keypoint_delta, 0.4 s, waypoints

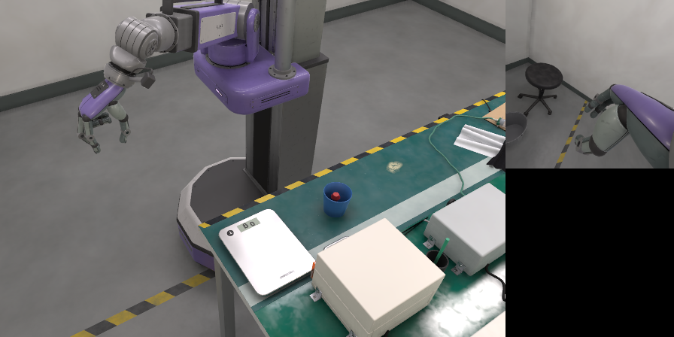R -308 596 712, 5 99 -10, -87 -1 -50, 42, tips 15 16 122, 24 74 123, 6 72 123, -9 32 79, -19 32 71. Camera 894, 1 69 73, 100 -1 0

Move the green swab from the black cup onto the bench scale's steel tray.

R599517496496498480523498495t500511499i500492500m500494499r500499499l501500500
